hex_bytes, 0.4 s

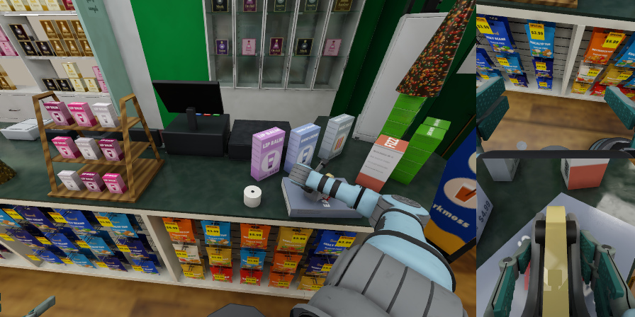R 344 509 533, 65 62 45, 57 0 -82, 58. L -504 523 152, 1 58 81, 100 -5 2, 120. Camera 595, 0 58 81, 100 0 0

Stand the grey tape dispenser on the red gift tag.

7DC7FD82580080080096A800800800800800800000
